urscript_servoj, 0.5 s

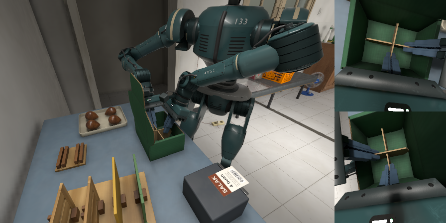R joints 33 59 -57 125 58 -58 0, 389 -145 45, 29 46 -84, 85 -53 1, 2. L joints 93 2 -119 107 55 -56 88, 383 -88 47, 35 -25 -90, -55 -83 1, 2. Torso joints 375. Base. Camera 813 189 444, -72 -45 -52, -53 84 0
servoj([0.5758, 1.0228, -0.9878, 2.1846, 1.0088, -1.0076, -0.0006]) # right
rq_move(250) # right
servoj([1.6293, 0.0365, -2.0734, 1.8680, 0.9625, -0.9803, 1.5307]) # left
rq_move(250) # left
set_torso([0.375])
set_base([0.000, 0.000, 0.0000])

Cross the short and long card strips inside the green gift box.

servoj([0.5733, 1.0322, -0.9852, 2.1862, 1.0062, -1.0056, 0.0011]) # right
rq_move(254) # right
servoj([1.6305, 0.0327, -2.0852, 1.8530, 0.9750, -0.9619, 1.4709]) # left
rq_move(254) # left
